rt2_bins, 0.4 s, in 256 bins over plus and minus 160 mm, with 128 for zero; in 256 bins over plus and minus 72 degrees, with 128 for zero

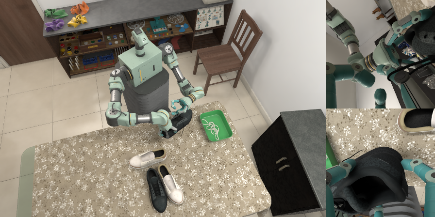R 511 -158 246, -1 20 -98, -85 -52 -10, 90, tips 0 -57 147, 45 22 146, -47 22 147. L 491 -88 370, 5 -100 -2, 12 3 -99, 9, tips 0 0 146, 16 -9 109, -16 -10 109. Base. Camera 994 -568 1564, -41 32 -85, 64 77 -1

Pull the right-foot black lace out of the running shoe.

0 128 128 128 128 128 128 120 128 128 128 128 128 128 128 128 128 127 127 129 128 128 128 238 128 128 128 128 128 128 128 128 128 128 128 128
